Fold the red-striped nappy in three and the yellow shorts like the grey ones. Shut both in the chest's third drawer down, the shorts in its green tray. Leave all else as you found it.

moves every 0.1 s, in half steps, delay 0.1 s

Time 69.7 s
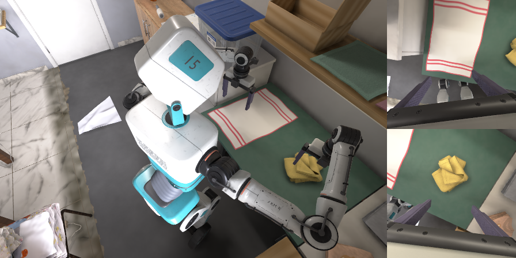C554 R615710339500600500573500432128e582666275 L548701432500600500573500432128e481650462

hold
B503500494
B512500479
B522499462
R504502499 L504502499 B529499450
R502502498 B531499448
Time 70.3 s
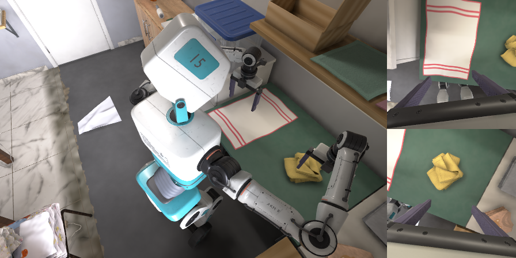C554 R618710331500600500567500426128e580666272 L558701430500600500567500426128e491650465

B526499456
B516499471
hold
R498498502 L496498501
R498498502
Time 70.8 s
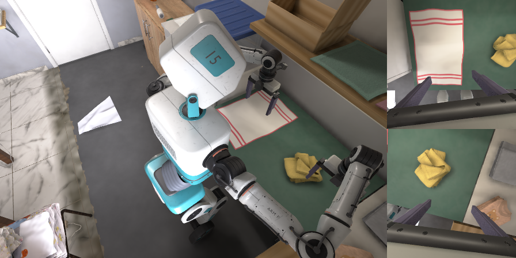C554 R621711320500600500558500419128e576666265 L574701425500600500558500419128e515650468

hold
hold
hold
hold
R501500504 L501500504
R501500510500500500497 L503502508500500498497
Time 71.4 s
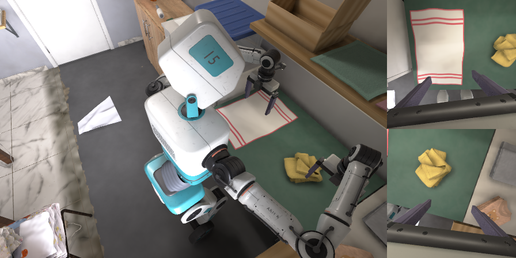C554 R621710321500600500558500419128e576666265 L573701425500600500558500419128e514650468

R501500520502500498500 L506504517502500498500
R502500530503502495493 L510504525504502497493
R504502540503502495500e512490511 L513506533503502495500
R503502550503502495495e519486520 L516508540503502494489
R505502562505502493500 L519510548505502493500
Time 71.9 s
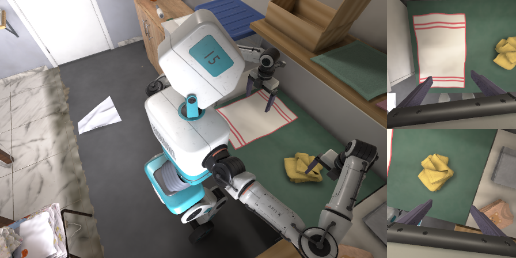C554 R622710327503600502558500418121e578663268 L575702431503600502558500418121e512650470

R506502570507502491493 L520512556505502493493
R507506578507502491500 L523516563505502491500
R508506588507502491493 L528518569507502491493
R509508592507502491500 L530518569507502491500
R511508591507502491493e525458551 L528518569507504489493
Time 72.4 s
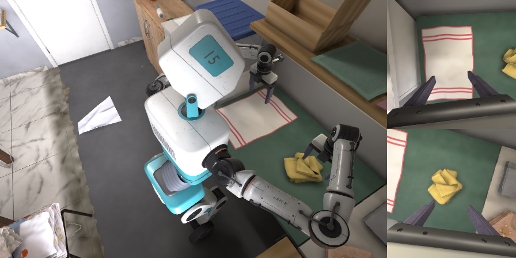C554 R623712348510599506556500417102e585655276 L581705447510599507556500417102e509653476

R513510591509504491500 L527520567507504489500
R511510591509504489494 L529520565507502489494
R513512591507502489500 L531522562507502491500e491508509
R515512591507502491493 L529524561507502491493
R515512591507502491500 L528522557507502489500
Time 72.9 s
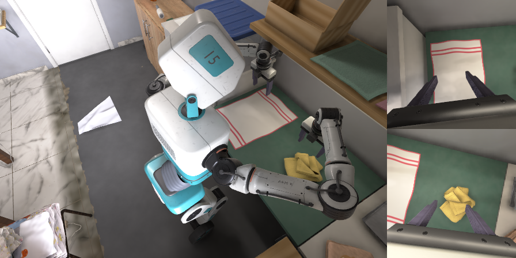C554 R626715373519597511553499415089e592646294 L589711465519597512553500415089e505657480

R514514589507502491494e516482570 L530524554507502491494
R514516589507502491500 L529526552507502491500
R516516589507502491494 L531528546505502491494
R516518589507502491500 L531528546505502491500
R518522588507502491494 L530528544505504491494
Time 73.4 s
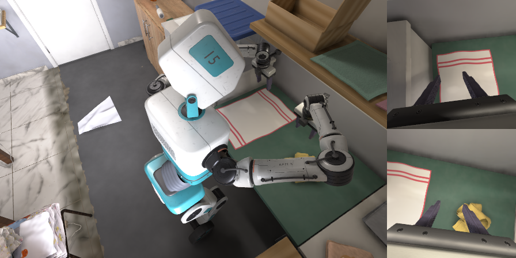C554 R630719399527595516551500414070e597642315 L597718480527595517552500414070e505662481

R518526586507502491500 L528530545505502491500
R518526584507502491494e499510579 L528532543507502491494
R520530584507502491500 L528532541507502491500
R519532582505502491495 L528534539505502491495
R521536580505502491500 L527536537503502492500
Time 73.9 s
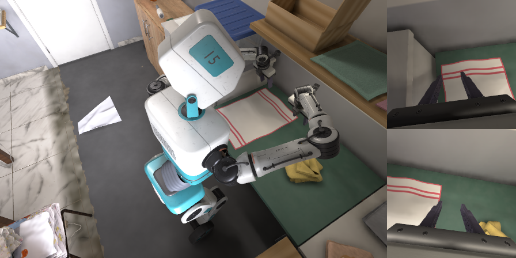C554 R635726423535591520549500413058e598646338 L605727493535591521549501413058e507668480

R521536578505502491496 L525536533503502492496
R520534570505502493500 L524532529505502493500
R518530560503502494497 L521528523503502494497
R517528550503500494500 L519526518503500495500e509508489
R514524544503500494500e480526545 L516522516503500495500
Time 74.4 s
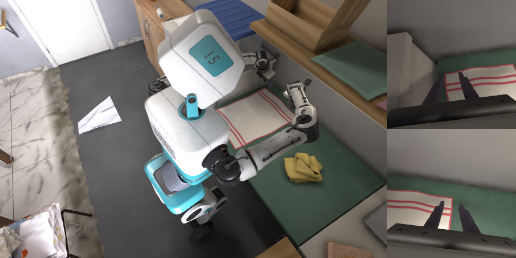C554 R640736443541589522548500412046e594657358 L612736501542588522548500412046e509675478

R513518535 L514516510
R510512527 L507514507
R504512518502500498500 L505512505502500498500
R504506512 L505506503
hold
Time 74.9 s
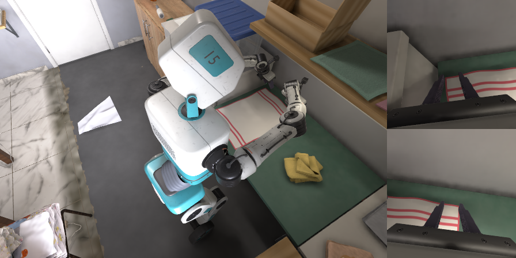C554 R643741452543587523548500412046e589664368 L615741504543587524548500412046e512676475

hold
hold
R502502500 L502504498
R502508500 L502508498
R502514500 L502514498
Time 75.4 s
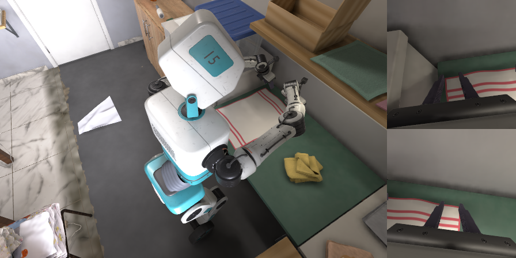C554 R643742453544587524547500412046e589664368 L616742504544586524547500412046e512677475

R502516500 L502516498
R502520502 L504518497
R504522501 L504520497
R502522500 L504522497
R502520500 L502522498
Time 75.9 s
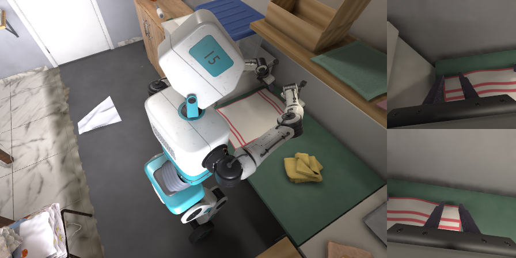C554 R644747453544587524547500412046e589668369 L616747503544587524547500412046e513679473

R500520500 L502520500
R500520500 L500520500
R502514500 L500514500
R500508500 L500508500
R500504500 L500504500
